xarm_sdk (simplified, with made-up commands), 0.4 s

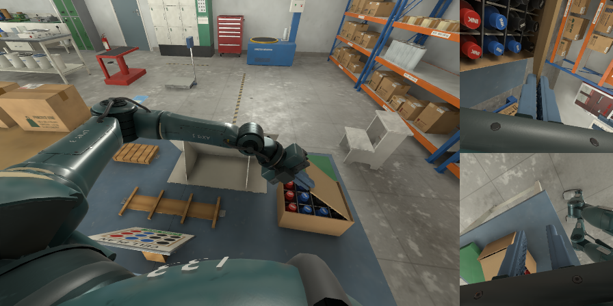R 331 -350 325, 0 0 -100, -100 0 0, 27. L 443 -53 215, 16 -78 -61, 15 -59 79, 4. Base. Head 23 43. Camera 106 32 587, 68 28 -68, 39 -92 0
right.set_servo_cartesian([331.1, -350.2, 324.8, 180.0, 0.0, -89.9])
right.set_gripper_position(208)
left.set_servo_cartesian([443.2, -52.7, 215.4, 127.6, 1.1, 12.5])
left.set_gripper_position(27)
base.move(0.0, 0.0, 0.0)
head.move(22.8, 42.9)

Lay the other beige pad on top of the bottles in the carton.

left.set_servo_cartesian([445.1, -56.5, 213.0, 129.4, 0.3, 13.2])
left.set_gripper_position(183)
base.move(-0.1, 0.0, 0.0)
